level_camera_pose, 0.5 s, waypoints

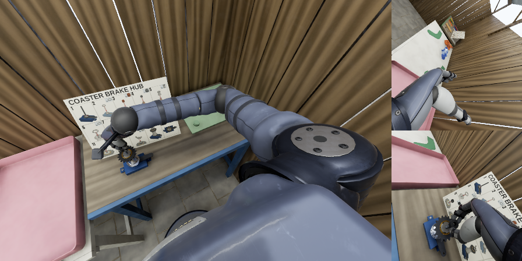R -287 498 275, 0 100 0, -92 0 40, 17, tips 15 29 124, 24 61 125, 6 61 125, -11 42 56, -22 42 51. L -610 179 7, -60 -7 80, 75 -40 53, 96, tips 15 12 123, 21 -106 124, 4 -106 125, -13 -107 122, -28 -104 102. Base. Head -36 55. Camera 1518, 0 82 58, 100 0 0
R428624319500600500408500540017t500500500i500500500m500500500r500500500l500500500 L348545252440493580575460553096t500500500i500500500m500500500r500500500l500500500 B500500500 E500500

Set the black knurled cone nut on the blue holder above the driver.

R429628318500600500408500540003t501520493i498489497m500491496l501500500 L347545252440493580575460553096 E501500
